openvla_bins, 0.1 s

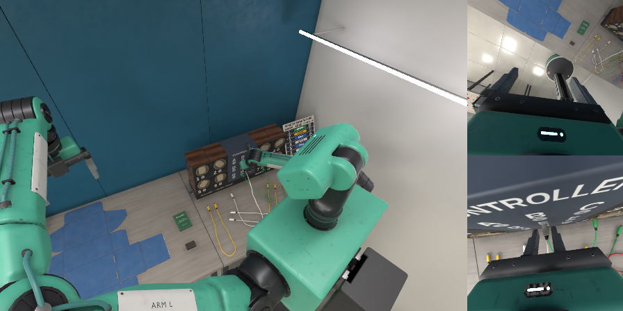R 65 72 1522, -24 31 92, 89 -32 33, 26. L -404 76 633, -1 71 70, 71 -49 50, 110. Base. Camera 1283, 1 -71 -70

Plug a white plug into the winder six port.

125 130 114 128 130 130 60 128 128 128 128 128 128 255 128 128 128
